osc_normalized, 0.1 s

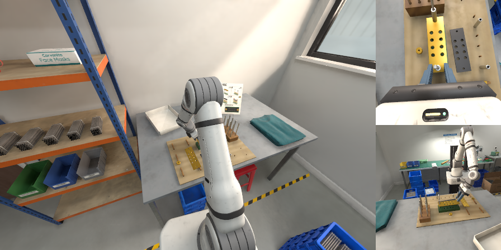R 588 -81 924, 7 -50 -86, -99 -13 0, 28. Base. Camera 7 131 1559, 75 -17 -64, -22 -98 0

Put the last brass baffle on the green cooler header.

[-0.010, 0.035, 0.060, 0.012, -0.003, -0.026, -0.20, 0.000, 0.000, 0.000]
